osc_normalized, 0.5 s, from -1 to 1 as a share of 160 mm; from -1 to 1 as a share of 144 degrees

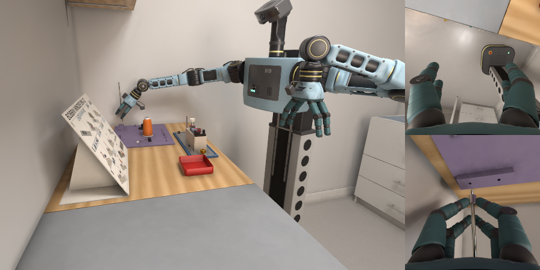R 595 -656 88, 58 -25 -77, 40 91 0, 8, tips 19 -12 130, 19 12 131, -19 5 130, -19 -5 130. L 286 359 219, 0 0 -100, 0 -100 0, 112, tips 19 66 131, 19 -66 131, -19 -66 131, -19 66 131. Base. Camera 920 826 406, -49 -82 -29, -86 51 2

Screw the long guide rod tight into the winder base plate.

[-0.574, 0.633, 0.072, -0.001, -0.002, 0.215, 1.00, 0.000, 0.000, 0.000, 0.000, 0.000, 0.000, 0.000, 0.000, 0.000, 0.000, 0.000, 0.000, -0.002, -0.001, 0.001, 0.000, 0.000, 0.000, -1.00, 0.000, 0.000, 0.000, 0.000, 0.000, 0.000, 0.000, 0.000, 0.000, 0.000, 0.000, 0.000, 0.000, 0.000, 0.000]
